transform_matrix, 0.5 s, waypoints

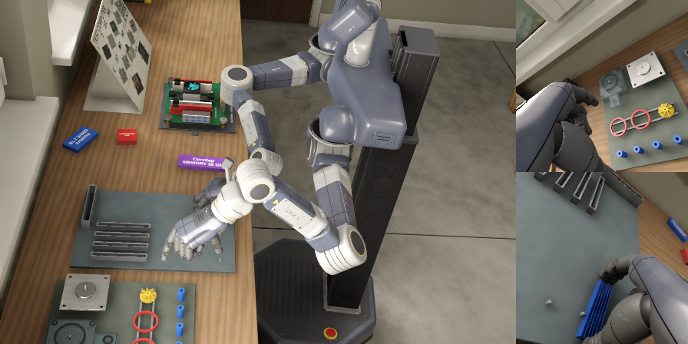R 350 229 23, 0 0 -100, 100 -8 0, 89, tips 15 -5 125, 24 98 125, 6 99 126, -10 41 66, -22 39 60. L 380 574 252, 0 1 -100, -94 -34 -1, 72, tips 15 13 123, 15 -106 123, 6 -43 74, -10 -40 66, -21 -39 59. Base. Camera 297 1473 1293, -3 -75 -66, -99 -6 11
right matrix: 0.079 0.997 -0.001 0.350 0.997 -0.079 -0.002 0.229 -0.002 -0.001 -1.000 0.023; gripper: 0.089; thumb: 0.015 -0.005 0.125; index: 0.024 0.098 0.125; middle: 0.006 0.099 0.126; ring: -0.010 0.041 0.066; little: -0.022 0.039 0.060
left matrix: 0.337 -0.941 0.005 0.380 -0.941 -0.337 0.009 0.574 -0.007 -0.008 -1.000 0.252; gripper: 0.072; thumb: 0.015 0.013 0.123; index: 0.015 -0.106 0.123; middle: 0.006 -0.043 0.074; ring: -0.010 -0.040 0.066; little: -0.021 -0.039 0.059
base: 0.000 0.000 0.000

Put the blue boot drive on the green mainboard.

right gripper: 0.075; thumb: 0.015 -0.002 0.125; index: 0.024 0.089 0.125; middle: 0.006 0.090 0.126; little: -0.021 0.038 0.059
left thumb: 0.015 0.012 0.123; index: 0.015 -0.106 0.124
base: 0.000 0.000 0.001
